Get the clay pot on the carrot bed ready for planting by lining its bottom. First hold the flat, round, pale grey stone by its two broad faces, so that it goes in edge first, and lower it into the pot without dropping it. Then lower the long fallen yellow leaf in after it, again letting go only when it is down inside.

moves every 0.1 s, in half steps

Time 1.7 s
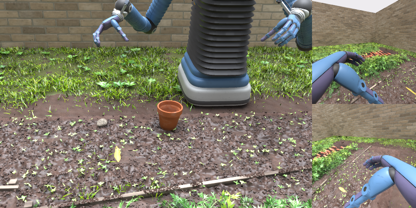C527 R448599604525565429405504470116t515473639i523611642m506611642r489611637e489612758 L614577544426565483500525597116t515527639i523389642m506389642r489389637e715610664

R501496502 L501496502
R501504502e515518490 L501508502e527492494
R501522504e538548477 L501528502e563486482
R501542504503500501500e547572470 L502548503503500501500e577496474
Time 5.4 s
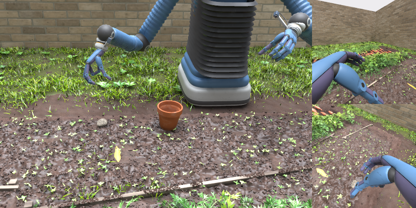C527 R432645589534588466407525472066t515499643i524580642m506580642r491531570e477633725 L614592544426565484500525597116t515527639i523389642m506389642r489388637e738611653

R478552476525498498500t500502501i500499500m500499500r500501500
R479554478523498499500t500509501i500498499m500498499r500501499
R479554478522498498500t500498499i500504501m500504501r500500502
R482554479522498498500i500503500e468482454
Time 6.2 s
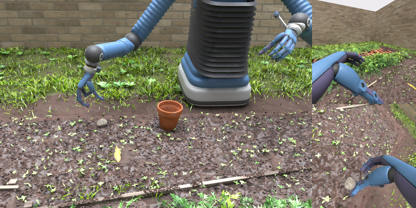C527 R424671581539592498410537479064t515502643i524581642m506581643r491532571e465627705 L614593544426565484500525597116t515527639i523389642m506389642r489388637e738610653

R489550486519498497500
R492536488513500499500
R494520494509500499500
R497506499
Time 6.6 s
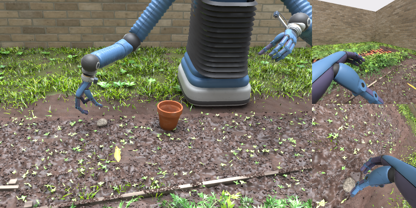C527 R422678580540591507410541483064t515502643i524581642m506581643r491532571e463625697 L614592544426565484500525597116t515527639i523389642m506389642r489388637e738610653

hold
hold
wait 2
R502496499
R502494499
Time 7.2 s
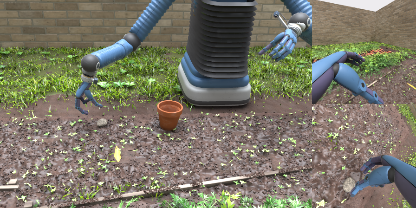C527 R422679579540591507410541483064t515502643i524581642m506581643r491532571e463625697 L614592544426565483500525597116t515527639i523389642m506389642r489388637e738610653

R501492502
hold
L501496502498500501500
hold
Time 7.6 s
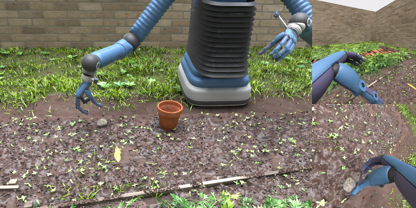C527 R422678580540591507410541483064t515502643i524581642m506581643r491532571e463625697 L614592544426565483500525597116t515527639i523389642m506389642r489388637e738611653

hold
R505508504
R512522507
R516540511
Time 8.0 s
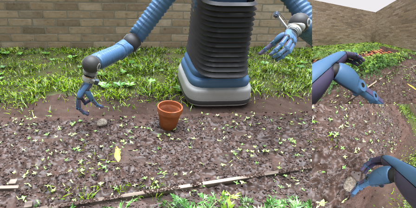C527 R423681580540591507410541483064t515502643i524581642m506581643r491532571e464626698 L614592544426565483500525597116t515527639i523389642m506389642r489388637e738611653

R520550513
R521554515
R521552515
R515542509
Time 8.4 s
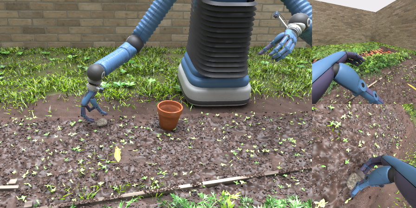C527 R428693583540591507410541483064t515502643i524581642m506581643r491532571e469629701 L614592544426565483500525597116t515527639i523389642m506389642r489388637e738611653

R509534506
R505524504
R504520502
R502514499
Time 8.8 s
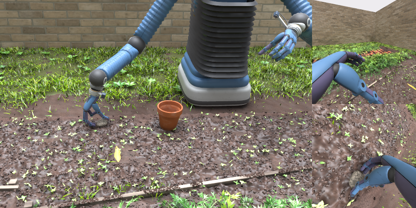C527 R429700584540591507410541483064t515502643i523581642m506581642r491532571e471631701 L614592544426565483500525597116t515527639i523389642m506389642r489388637e738611653

R500510500
R503508501m501502500
hold
Ri501505502m501504501
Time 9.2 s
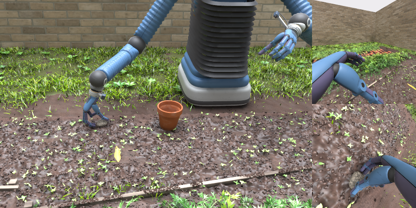C527 R428700584539592507410540483061t515502643i523577641m506578641r491532571e471631701 L614593544426565483500525597116t515527639i523389642m506389642r489388637e738611653

Rm501505501
Ri501506503m501506502
R506500501t500503500i501499501m500498501
R507492500t500505501i501497501m500496501
R506490498i501496500
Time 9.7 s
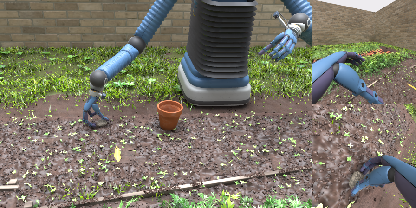C527 R429700584539592507410540483058t515505643i524577642m506577642r491532571e471631701 L614593544426565483500525597116t515527639i523389642m506389642r489388637e738611653

Rt500505501i500495500m500495500
Ri500495500m500495500
R500496500t500503500i500495500m500495500
R500498500502500499500t499503500i500499500m500495500
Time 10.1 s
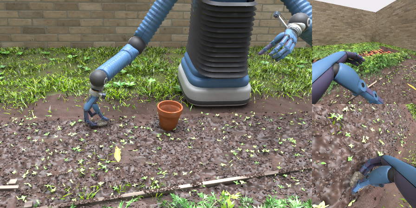C527 R429700583540591507410541483047t515509644i524571642m506571642r491532571e471631701 L614592544426565483500525597116t515527639i523389642m506389642r489388637e738611653

Rt499504500i500501500m500495500
R500496500t500504500m500495500
R501498502t501500500m500500499
Rt500503501i500497500m500498499r500500499
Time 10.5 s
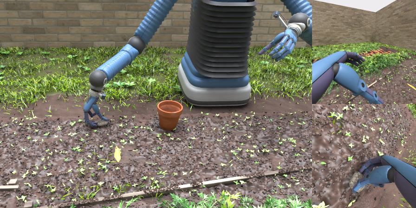C527 R429700583540591508410541483044t515511644i524572642m506568643r491532571e471631700 L614592544426565483500525597116t515527639i523389642m506389642r489388637e738611653

Rt500508501i499495499m500496498r500500496
Rt500511501i499494499m500495499
Rr500500496
Rt500511501i500496499m500494499r500501496
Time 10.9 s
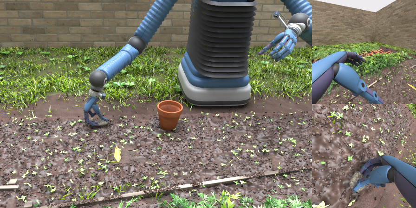C527 R429700584540591508411541483040t515512644i523568642m506567642r491532567e471631700 L614592544426565483500525597116t515527639i523389642m506389642r489388637e738611653

hold
R503492501496500509500r500501497e496498509
R503486501496500519500r500501497e498500520
R504482502494500528500
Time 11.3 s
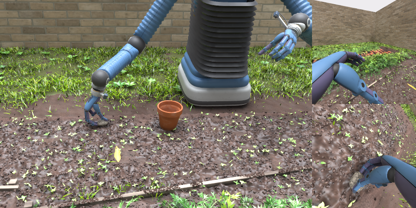C527 R429699583534594507408535482039t514513644i524568642m506567642r491533562e471631703 L614592544426565483500525597116t515527639i523389642m506389642r489388637e738611653

R506480501493500533500r500501497
R503480501494500535500t501509501i499495500m500493498r500501497
R497482502495502537500t500505500i500497500m500494498
R492488503495504537500r500501498
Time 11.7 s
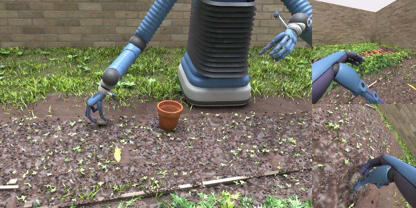C527 R428696584510599502402510482034t515516645i523566642m506565642r491535559e472632708 L614592544426565483500525597116t515527639i523389642m506389642r489388637e738611653

R488492503495504537500t500506500
R488492503495504537500t500508501
R486494504495504537500t500509501i499498499r500501500e506504506
R485496502495506537500t500510501m500494498e506504501
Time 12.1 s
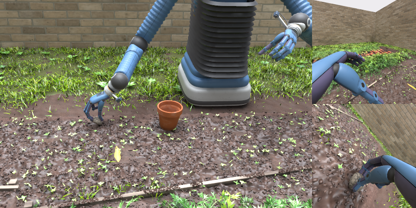C527 R424695584483599499403483485035t515515644i524565642m506565642r491535557e474633711 L614592544426565483500525597116t515527639i523389642m506389642r489388637e738611653

R482496502495506537500t501511501i499496499m500493498
R485496502495504537500
R487494501495504537500
R485494502495504537500
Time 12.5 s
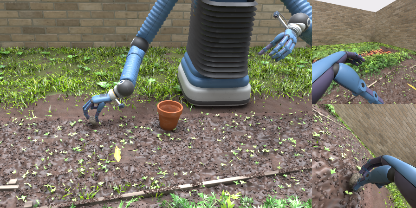C527 R419695584458591496410458489035t515516645i523565642m507565642r491536558e476634710 L614592544426565483500525597116t515527639i523389642m506389642r489388637e738611653

R486496500495504537500
R489504502495504534500
R494510502496502531500
R494512502496500524500
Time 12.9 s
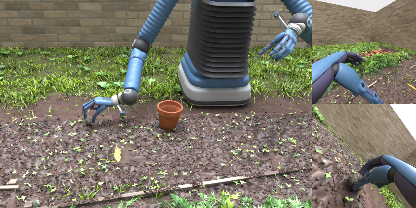C527 R415696584437577495423436493035t515516645i523565642m507565642r491536558e478635708 L614592544426565483500525597116t515527639i523389642m506389642r489388637e738611653

R493508500497500518500
R491508501e496498486
R491506501
hold
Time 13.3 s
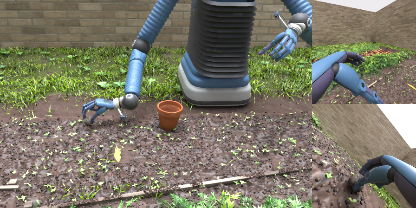C527 R414696583431572493428431494035t515515644i523565642m507565643r491536558e478635706 L614592544426565483500525597116t515527639i523389642m506389642r489388637e738611653

hold
R492504503t500508500i500498499m499494498
R492502503t500503501i500499500m500498500
R492500503501500497500t500499500i500501500m500501500
R492498503
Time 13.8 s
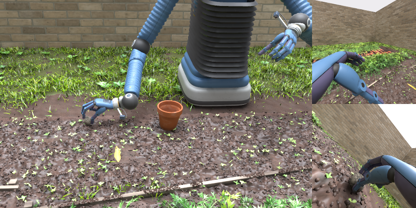C527 R414696584432573494427432494039t515513644i523566642m506566643r491536558e477635706 L614593544426565483500525597116t515527639i523389642m506389642r489388637e738611653

R495494503i500501500m500501500
R497490502501500497500t500499500i500501500m500501500
R497490502t500498500i500503500m500503500
R497488499501500497500t500494499i500507500m500508499r500498504
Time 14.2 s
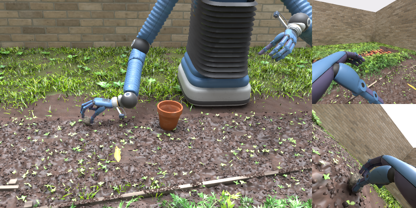C527 R413695584433574494426433493043t515511644i523569642m506569643r491536558e477635707 L614592544426565483500525597116t515527639i523389642m506389642r489388637e738611653

R497492499501500490500t500491499i500509500m500510499r500496507
R493494500502500480500t500494499r500496508
R490496499503500472500t500497500m500503500r500499507
R488498500502500466500r500499505
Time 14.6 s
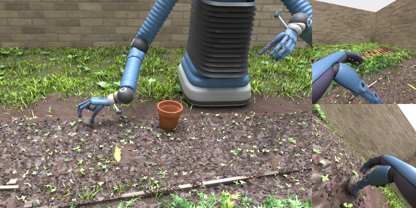C527 R412696584446584495416446492057t515505644i523577642m506577642r491532567e476634708 L614592544426565483500525597116t515527639i523389642m506389642r489388637e738611653

R487498499502500463500t500501500r500500504
R487500501502500463500e487492494
R487500499502500463500r500500501e485490491
R490502499504500465500e487492487
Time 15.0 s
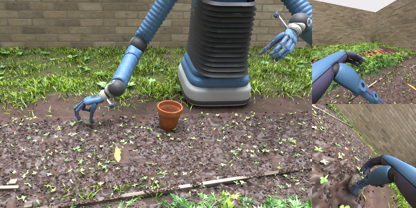C527 R411697584471596497405470492056t515506644i523577642m506577642r491532570e473632708 L614592544426565483500525597116t515527639i523389642m506389642r489388637e738611653

R492500498503500467500e489494486
R493498500502500473500
R493496500502500485500
R498496501
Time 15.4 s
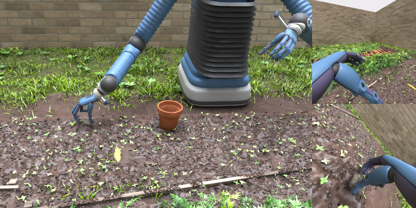C527 R410698583486599499401486491056t515506644i523577642m506577642r491532570e471631706 L614592544426565483500525597116t515527639i523389642m506389642r489388637e738611653

R501496502500500500500
hold
hold
R501498502499500506500
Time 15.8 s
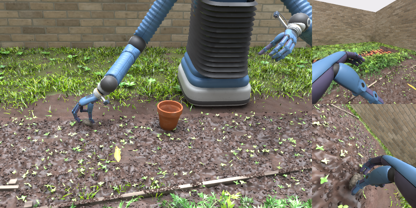C527 R410698583486599499401486491056t515506644i523577642m506577642r491532570e471631706 L614592544426565483500525597116t515527639i523389642m506389642r489388637e738611653

R505500504499500510500
R505502504499500513500
R502500503498500515500
R501500502499500513500
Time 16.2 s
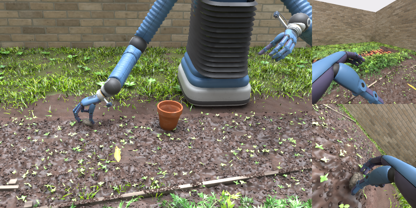C527 R411699584476597498403476491056t515506644i523577642m506577642r491532570e473632707 L614592544426565483500525597116t515527639i523389642m506389642r489388637e738611653

R497500499499500510500
R494500499498500508500t500499500
R496500500500500507500
R497500502t501502500
